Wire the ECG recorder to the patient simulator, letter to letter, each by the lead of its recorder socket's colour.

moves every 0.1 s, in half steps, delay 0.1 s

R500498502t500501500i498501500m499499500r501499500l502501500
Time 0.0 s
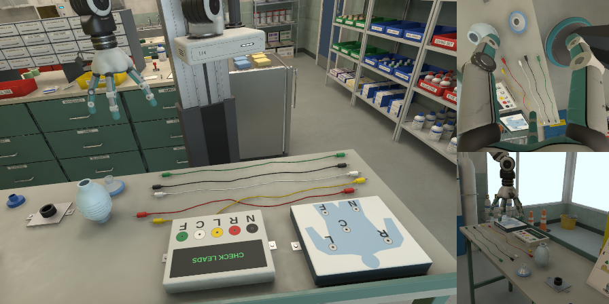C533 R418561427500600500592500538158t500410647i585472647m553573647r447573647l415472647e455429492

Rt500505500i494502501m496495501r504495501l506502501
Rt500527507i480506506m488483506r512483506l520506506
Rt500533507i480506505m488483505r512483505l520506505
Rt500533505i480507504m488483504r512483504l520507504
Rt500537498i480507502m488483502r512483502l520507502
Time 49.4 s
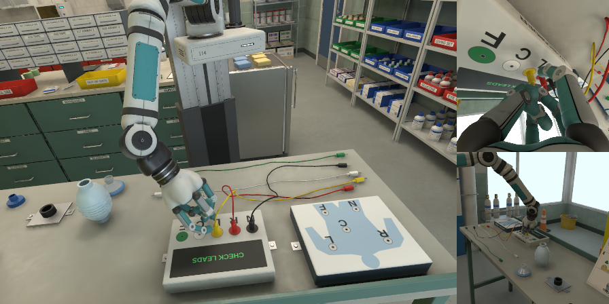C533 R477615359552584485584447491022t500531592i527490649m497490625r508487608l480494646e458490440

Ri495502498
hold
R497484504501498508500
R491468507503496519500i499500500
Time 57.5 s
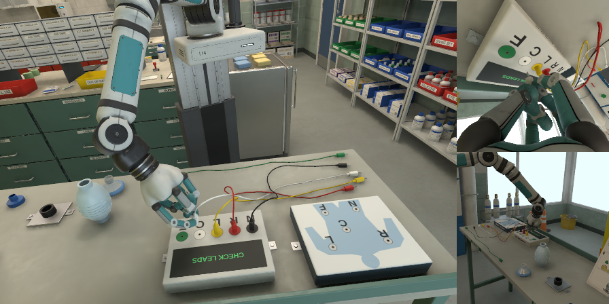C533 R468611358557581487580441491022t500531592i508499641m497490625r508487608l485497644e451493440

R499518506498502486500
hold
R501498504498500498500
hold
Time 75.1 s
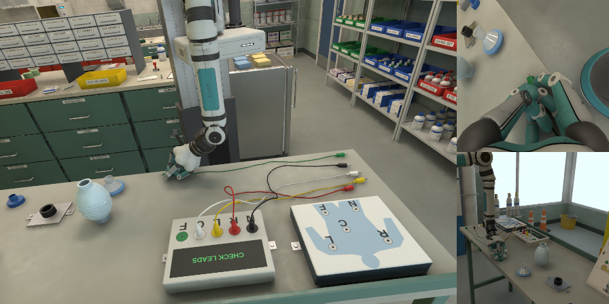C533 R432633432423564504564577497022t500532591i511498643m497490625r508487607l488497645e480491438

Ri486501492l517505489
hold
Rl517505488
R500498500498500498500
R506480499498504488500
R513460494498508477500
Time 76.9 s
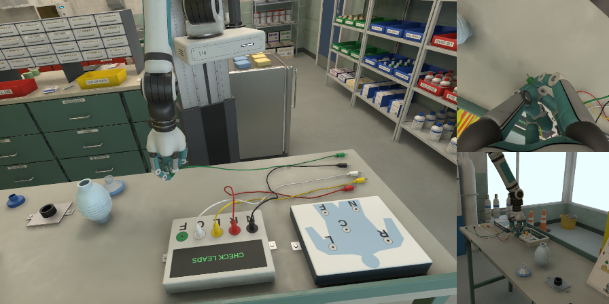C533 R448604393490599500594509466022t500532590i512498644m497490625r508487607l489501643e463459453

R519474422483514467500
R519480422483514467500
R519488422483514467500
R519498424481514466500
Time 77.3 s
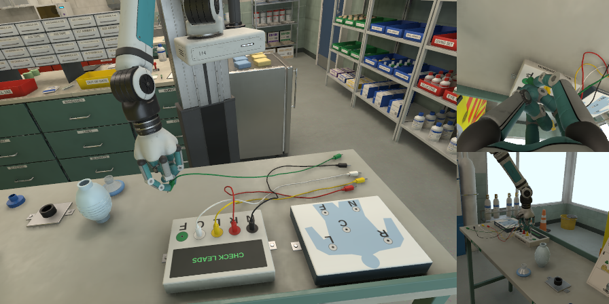C533 R453599375514598488589482457023t500532591i512498644m497490625r508487607l489501643e459462451

R518516428479514466500
R517534436479514468500
R511552459479516468500
R505560481479516470500
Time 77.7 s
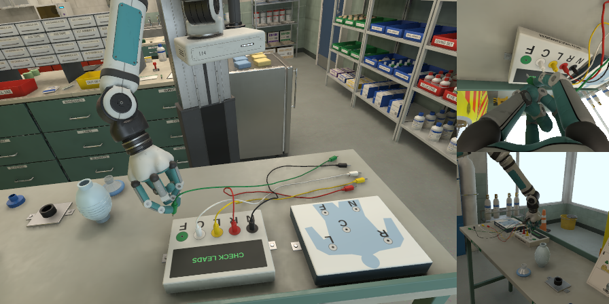C533 R457603359534590471577456453022t500532590i512498644m497490625r508487607l489501643e454472447

R500554498480514474500
R499540506483510479500
R499524508490506486500
hold
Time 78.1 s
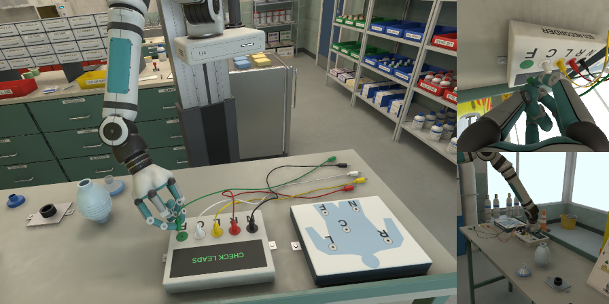C533 R457614357546578457562437454023t500532591i512498644m497490625r508487607l489501643e447484444

hold
hold
hold
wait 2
R503498505
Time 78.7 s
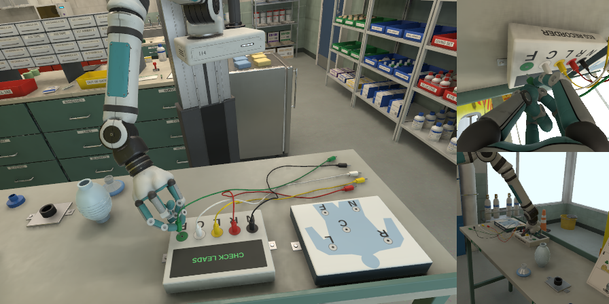C533 R457614357546577456562437454022t500532591i512498644m497490625r508487607l489501643e447484444

hold
hold
hold
hold
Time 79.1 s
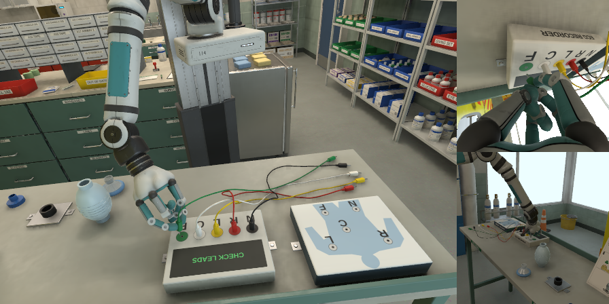C533 R457614357546577457562437454023t500532591i512498644m497490625r508487607l489501643e447484444

hold
hold
hold
hold
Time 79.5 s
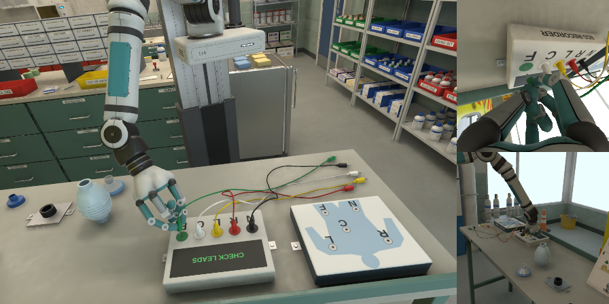C533 R457614357546577457562437454022t500532590i512498644m497490625r508487607l489501643e447484444

R500498500502496498500
R500500500507494497500
R498502500511492494500
R498502500513488494500
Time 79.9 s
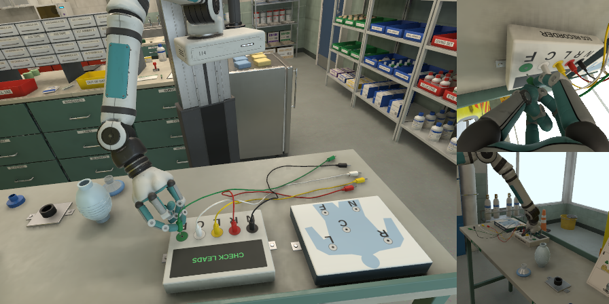C533 R457614357549578461562437453023t500532591i512498644m497490625r508487607l489501643e447486444

R498502500513488494500
R498502500513490494500
R500502500511490494500
R500502500509492495500
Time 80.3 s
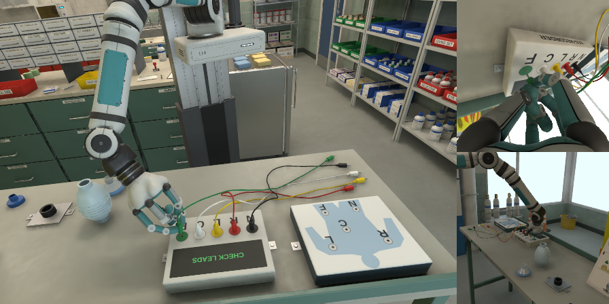C533 R457615357556579474564439453022t500531590i512498644m497490625r508487607l489501643e445494442

R500508502505496497500
R500514502
R502514502
R502514502500500500500
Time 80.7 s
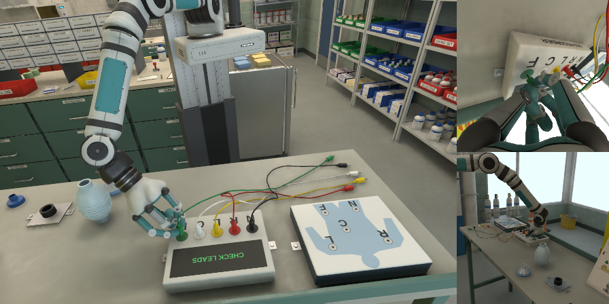C533 R457618357558579477564439452023t500532591i512498644m497490625r508487607l489501643e445498442

R502510502
hold
hold
hold
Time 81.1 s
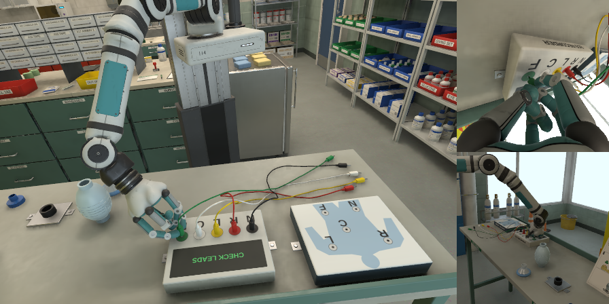C533 R457619357558578477564439452022t500531590i513501643m497490625r508487607l490503642e445500441

R501508504
R501514504
R501516504
R501514504
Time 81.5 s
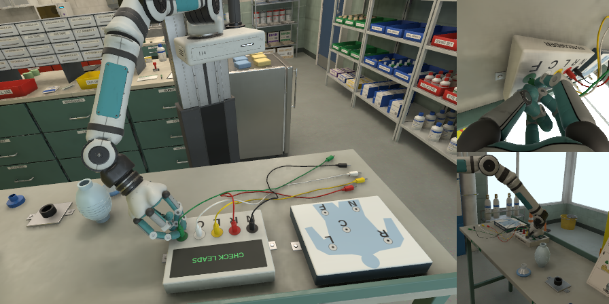C533 R457620357558578477564439452023t500532591i513502643m497490625r508487607l490504642e445501441

R503518507
R503518507
hold
hold
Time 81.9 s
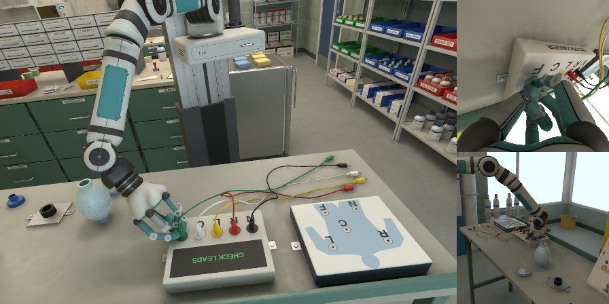C533 R456621357558578477563439452022t500531590i513503643m497490625r508487607l491508640e444502441

hold
R505514505
R505518505
R505520505
R505520507
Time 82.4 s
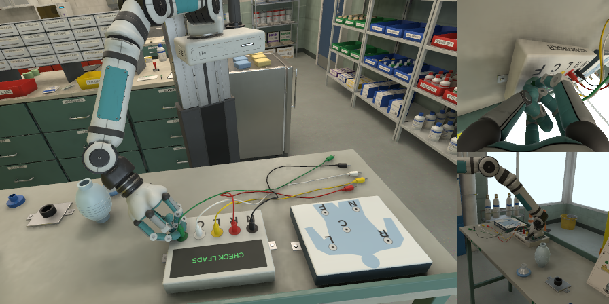C533 R456622357558578477563439453023t500532591i513503643m497489625r508487607l491509639e444502441

Rl514491494
Rl514490495
Rm492496490l513489495
Ri485497492l513488496
R507512505
R508502503
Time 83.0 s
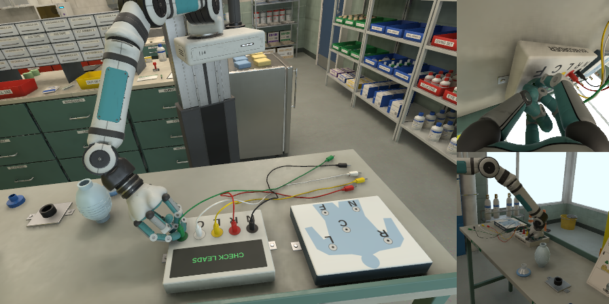C533 R456623357558578477563439453023t500531590i513503643m497489625r508487607l491510639e444503441

R508490499
R508492501
R506496503
hold
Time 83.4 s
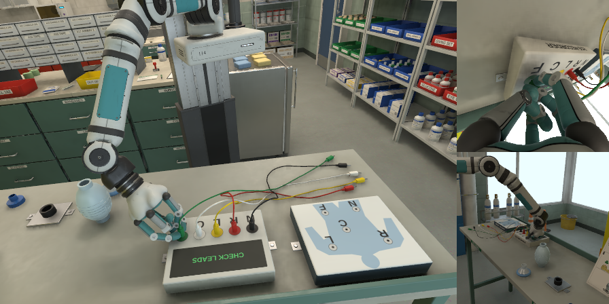C533 R457621357558578477564439452023t500532591i513497644m497489625r508487607l491505641e445502441

Ri485503491l513495493
Ri502499498l495497501
Ri508497500l492497500
Rl492497500
Ri508498499m492495489l492497500
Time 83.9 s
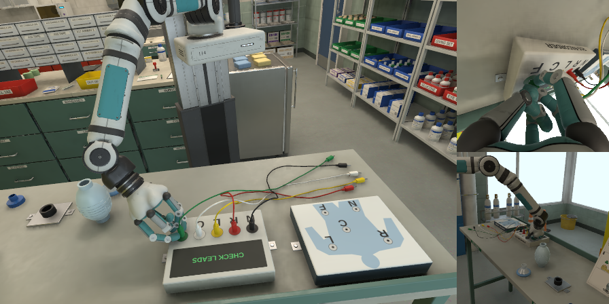C533 R457621357558579477564439452022t500531590i518495643m497489625r508487607l485502641e445501441

Ri506498499l490497501
Ri503499500l492498502
Rl495499502
hold
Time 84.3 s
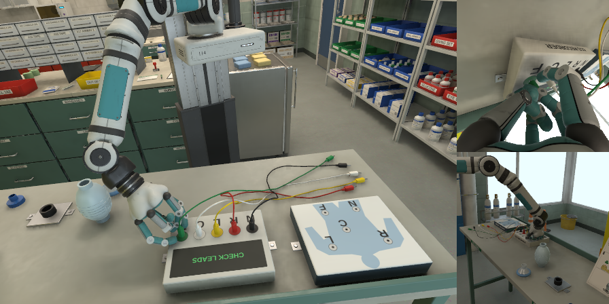C533 R457621357558579477564439452023t500532591i523494643m497489625r508487607l477500642e445501441

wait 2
R504490501496502501500
R506480501491506503500
R506476501487510504500i499500501l502499501
R506476503487510506500i498500502l503498502
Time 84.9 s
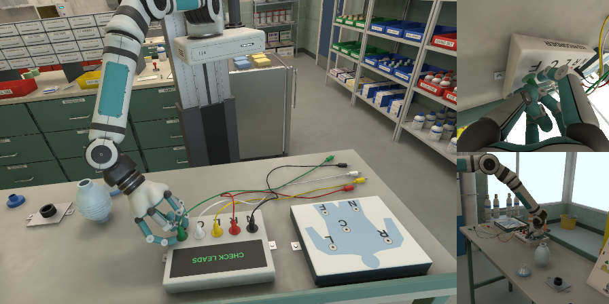C533 R458619357556578472563438453023t500532590i523493643m497489625r508487607l475500643e445495442

R504480503487510506500i497500502l504496502
R504482503489508504500i497500502l503496502
Rl503497501
Rl502498501
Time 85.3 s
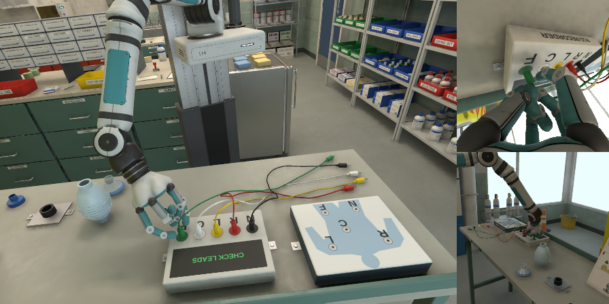C533 R458615357551577462562437454023t500532591i520493646m497489625r508487607l479495646e447489443

hold
hold
Ri492503500l508502500
Ri484505492l517505490
Ri483506490l517505490
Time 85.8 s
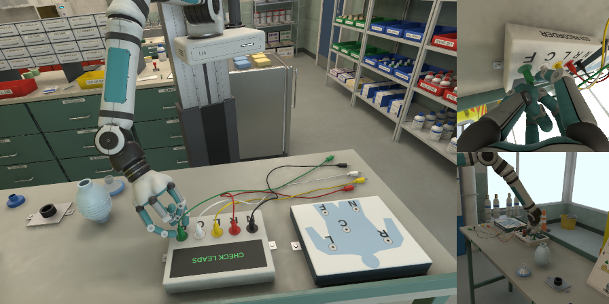C533 R458615356551577462562437454023t500532590i519494647m497489625r508487607l481494647e447489443

Ri484505489l516505489
Ri484504489l516504489
Rl516503489
hold
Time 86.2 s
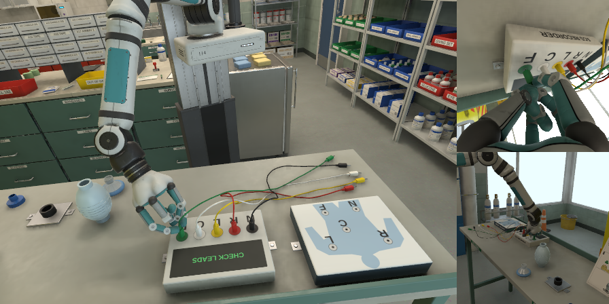C533 R458616357551577462562437454023t500532591i511498643m497489625r508487607l490499642e446489443

Ri484503489l516502489
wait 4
R502494502
hold
hold
